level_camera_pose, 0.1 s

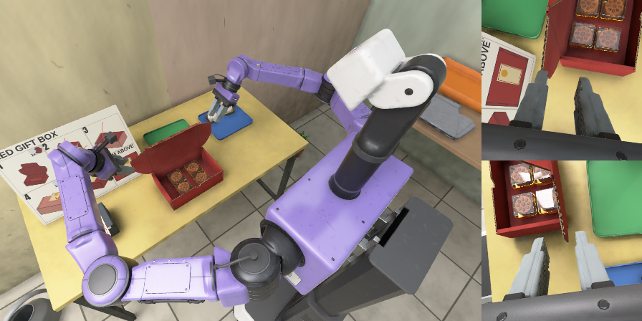R -73 719 757, -45 82 -35, -61 0 79, 31. L -351 717 502, 32 82 48, 63 20 -75, 32. Base. Camera 940, 3 80 60, 100 -4 0
R482680439455582465439500579031 L412679376532582548563520425032 B500500500

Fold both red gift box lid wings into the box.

R482680439455582464439500579032 L409680381544582536563501422032
